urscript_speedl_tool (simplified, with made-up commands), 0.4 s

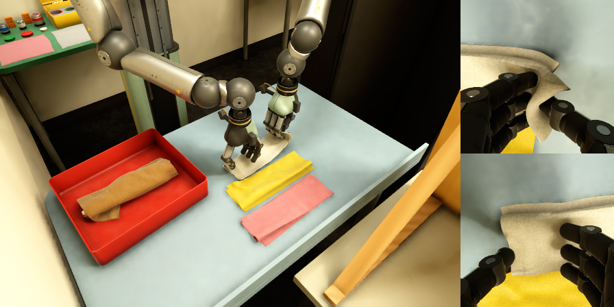R 20 672 652, 2 100 2, 77 -3 64, 45, tips 0 -32 145, 23 31 147, 0 31 147, -23 31 147. L 147 662 767, -4 100 -4, 76 5 64, 3, tips 0 10 144, 23 -9 146, 0 -11 147, -23 -9 146. Base. Camera 714, -1 70 71, 100 2 0

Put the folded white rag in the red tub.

right: speedl(in_tool([-0.003, -0.002, 0.027, 0.00, 0.00, 0.00]), a=5)
right: rq_move(162)
right: set_thumb([0.000, 0.000, 0.000])
right: set_index([0.000, 0.000, 0.000])
right: set_middle([0.000, 0.000, 0.000])
right: set_ring([0.000, 0.000, 0.000])
left: speedl(in_tool([0.000, 0.000, 0.000, 0.00, 0.00, 0.00]), a=5)
left: rq_move(255)
left: set_thumb([0.000, 0.000, 0.000])
left: set_index([0.000, 0.000, 0.000])
left: set_middle([0.000, 0.000, 0.000])
left: set_ring([0.000, 0.000, 0.000])
set_base([0.000, 0.000, 0.000])
